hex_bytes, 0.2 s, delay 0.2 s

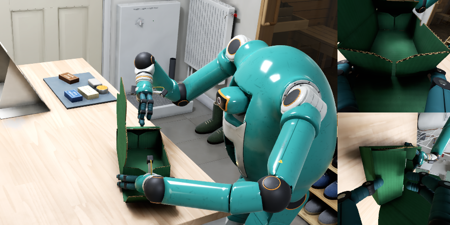R -27 789 1500, 5 65 -76, 17 -76 -63, 44, tips 0 -29 132, 12 32 133, -12 32 133. L -6 882 1293, -14 47 87, 99 1 15, 126, tips 0 82 141, 12 -83 139, -12 -81 142. Base. Camera 900, 3 44 89, 100 -7 0

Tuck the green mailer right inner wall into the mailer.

7F67D485C9BB7707A7D658008517DA80079A7DA80079A7DA800800800800800800000800800800800800800800800800800800800
